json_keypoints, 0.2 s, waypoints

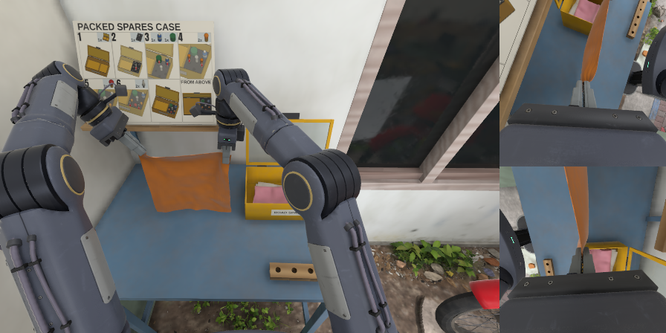R 551 73 292, -2 13 -99, 100 2 -1, 2. L 544 317 329, 7 -47 -88, -97 -24 5, 2. Base. Head 0 41. Camera 58 2 697, 75 0 -66, 0 -100 0
{"right": {"points": [552.6, 58.0, 410.8, 539.8, 73.2, 291.9, 561.8, 73.7, 291.7]}, "left": {"points": [535.7, 372.7, 435.3, 533.3, 314.0, 330.1, 554.7, 319.4, 328.9]}, "base": [0.0, 0.0, 0.000], "head": [0.001, 0.722]}

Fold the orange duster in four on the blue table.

{"right": {"points": [558.0, 69.7, 423.0, 547.2, 76.6, 303.2, 567.2, 76.7, 303.1]}, "left": {"points": [548.3, 380.0, 425.9, 540.1, 321.6, 320.6, 565.4, 324.5, 320.1]}, "base": [0.0, -0.2, 0.000]}
